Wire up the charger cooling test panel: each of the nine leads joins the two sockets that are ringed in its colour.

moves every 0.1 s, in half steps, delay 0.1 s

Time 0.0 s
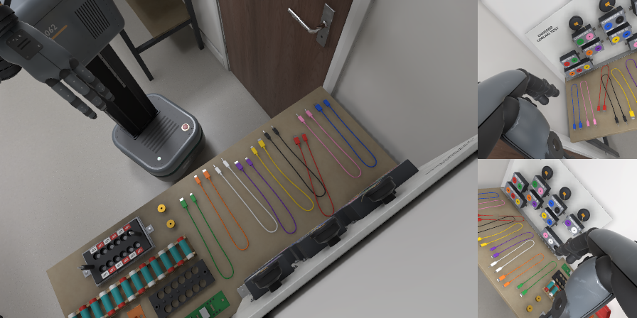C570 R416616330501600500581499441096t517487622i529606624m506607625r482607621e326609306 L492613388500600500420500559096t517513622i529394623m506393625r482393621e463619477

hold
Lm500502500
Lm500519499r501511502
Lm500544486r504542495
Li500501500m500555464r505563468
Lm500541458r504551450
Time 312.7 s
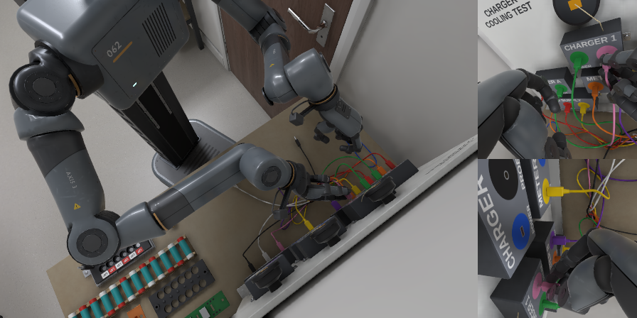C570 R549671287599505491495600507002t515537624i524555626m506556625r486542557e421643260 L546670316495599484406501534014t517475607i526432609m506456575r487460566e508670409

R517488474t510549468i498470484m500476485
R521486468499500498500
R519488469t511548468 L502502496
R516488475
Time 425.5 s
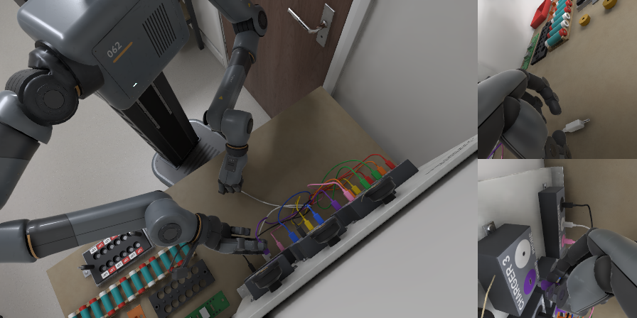C570 R500671256599507490493600496001t517538623i524556625m506554625r486542557e370619256 L479724306514598484538509592010t518472608i526435609m506456575r487460567e495679423

R510500487498500501500 L488532507
R508498488497500505500 L495526504
R508496488492500512500 L498516501
R507494487488500517500 L500508500
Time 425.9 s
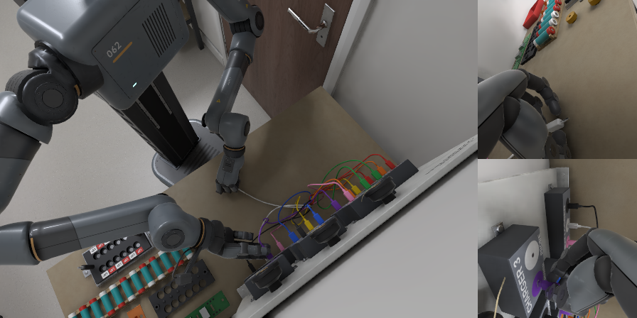C570 R502671254599509490491599494001t517538623i524556625m506554625r486542557e372620255 L477730307514598484540509591010t518472608i526435609m506456575r487460567e493680424

R507494487488500517500
R507496487490502513500
R508496488
R508498488497500502500
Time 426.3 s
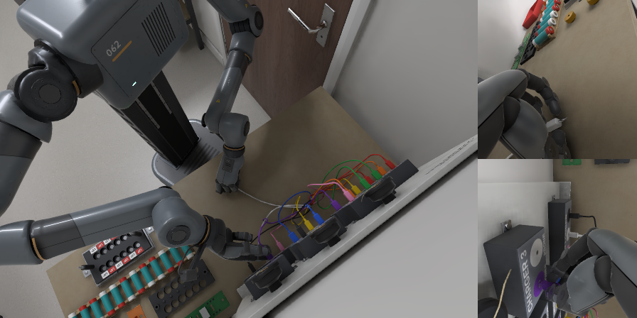C570 R502670253598519489480597487001t517537623i524556625m506554624r486542557e375618254 L477730308514598484540509591010t517472608i526435609m506456575r487460567e493680424

hold
hold
R507500487504502492500t507536481m500480488
R507502487510502484500t506535481
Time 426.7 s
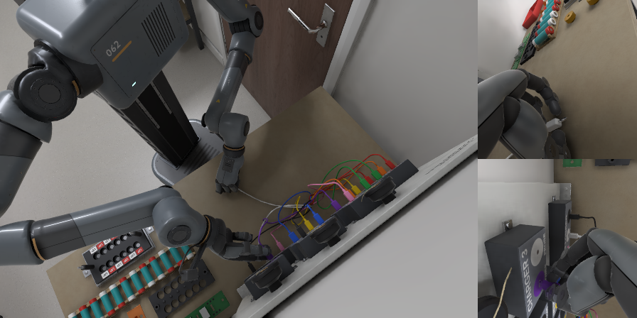C570 R502670253598519490480597487001t517537623i524556625m506554624r486542557e376618254 L477730308514598484540509591010t517472608i526435609m506456575r487460567e493680424

R507502487514502479500t506534482m500481489
R509502485513502477500 Lt500501500
R509500485506502488500
R509498485497500502500t506533483i498479490m500482489
